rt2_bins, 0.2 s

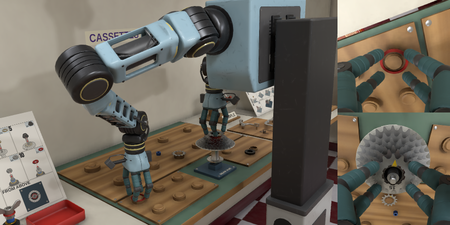R 234 -58 148, -1 0 -100, -10 100 0, 38, tips 19 -27 131, 19 27 131, -19 26 131, -19 -27 131. L 282 271 29, 0 0 -100, 94 -33 0, 25, tips 19 21 131, 19 -21 131, -19 -21 131, -19 21 131. Base. Camera -427 887 530, 66 -71 -27, -74 -67 -4

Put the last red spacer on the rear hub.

0 128 127 128 128 128 128 203 128 128 128 128 128 128 128 128 128 128 128 128 128 128 127 128 128 128 197 128 128 128 128 128 128 128 128 128 128 128 128 128 128 128
